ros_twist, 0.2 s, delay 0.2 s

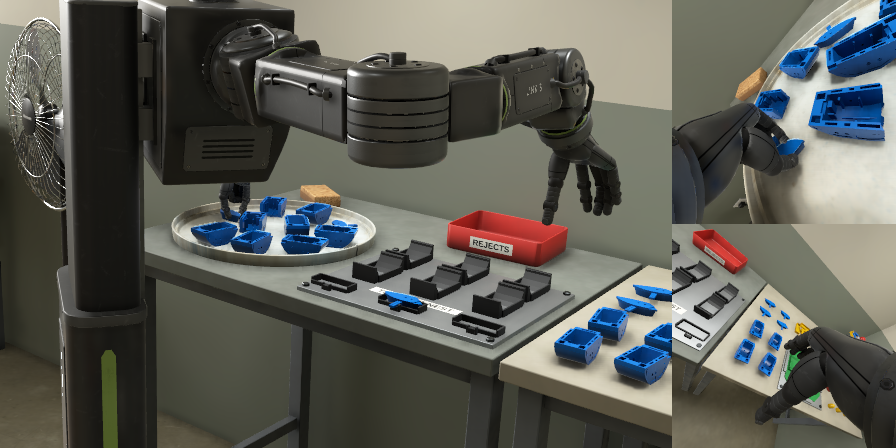R 448 -310 252, 0 0 -100, 91 42 0, 81, tips 13 -10 103, 18 89 104, 3 90 105, -11 90 102, -24 88 86. L 216 574 22, -1 0 -100, -92 -39 1, 7, tips 13 -25 104, 13 -53 105, 5 -37 60, -9 -34 53, -18 -33 48. Base. Camera -223 -1319 553, 32 91 -27, 95 -32 4

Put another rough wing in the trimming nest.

right_twist: {linear: {x: 0.000, y: 0.000, z: 0.000}, angular: {x: 0.00, y: 0.00, z: 0.00}}
right_gripper: {position: 0.081}
right_thumb: {thumb_x: 0.000, thumb_y: 0.000, thumb_z: 0.000}
right_index: {index_x: 0.000, index_y: 0.000, index_z: 0.000}
right_middle: {middle_x: 0.000, middle_y: 0.000, middle_z: 0.000}
right_ring: {ring_x: 0.000, ring_y: 0.000, ring_z: 0.000}
right_little: {little_x: 0.000, little_y: 0.000, little_z: 0.000}
left_twist: {linear: {x: -0.001, y: 0.003, z: 0.052}, angular: {x: 0.00, y: 0.00, z: 0.00}}
left_gripper: {position: 0.000}
left_thumb: {thumb_x: 0.000, thumb_y: 0.000, thumb_z: 0.000}
left_index: {index_x: 0.000, index_y: 0.000, index_z: 0.000}
left_middle: {middle_x: 0.000, middle_y: 0.000, middle_z: -0.009}
left_ring: {ring_x: 0.000, ring_y: 0.000, ring_z: 0.000}
left_little: {little_x: -0.002, little_y: 0.000, little_z: -0.009}
cmd_vel: {linear: {x: 0.000, y: 0.000}, angular: {z: 0.00}}
